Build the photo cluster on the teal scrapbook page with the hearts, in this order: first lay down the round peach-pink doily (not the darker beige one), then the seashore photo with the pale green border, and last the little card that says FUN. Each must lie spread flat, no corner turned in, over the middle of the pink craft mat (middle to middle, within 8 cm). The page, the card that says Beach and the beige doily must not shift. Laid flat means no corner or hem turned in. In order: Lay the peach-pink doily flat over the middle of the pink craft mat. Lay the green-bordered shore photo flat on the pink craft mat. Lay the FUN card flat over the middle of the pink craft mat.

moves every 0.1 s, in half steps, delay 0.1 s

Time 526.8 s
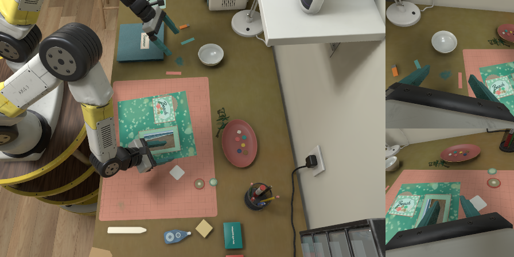C565 R468739335561569539547508412057e427612350 L470721452552584488478500403110e406590421

R518504440509474477500e541564411
R518510444509476479500e534568418
R515516450509478481500
R513522461506480483500
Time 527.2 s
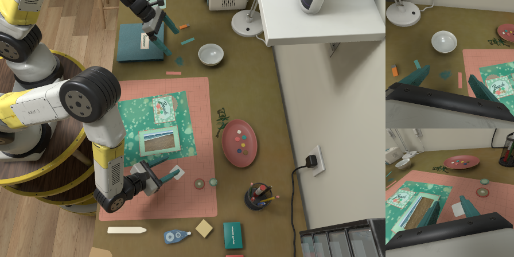C565 R472741322562556555564504423057e436625331 L470721452552584488478500403110e406590421

R512526475506482485500
R508522489504488488500
R502516498501494494500
R500508502500498498500
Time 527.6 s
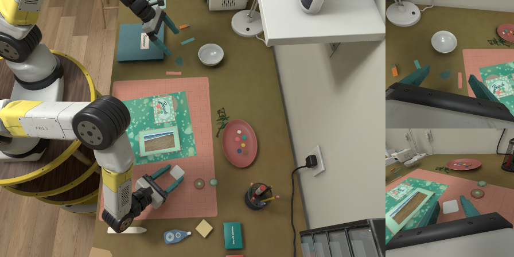C565 R475746318560548564573500432057e440638320 L470721452552584488478500403110e406590421

hold
hold
hold
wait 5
R498502502
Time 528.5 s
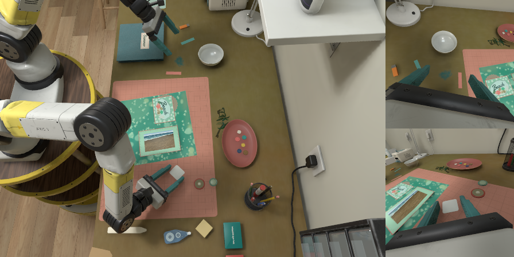C565 R475747318560547565573500432057e440639319 L470721452552584488478500403110e406590421

R498504502500500498500
R498506502
R497506504
R498506502
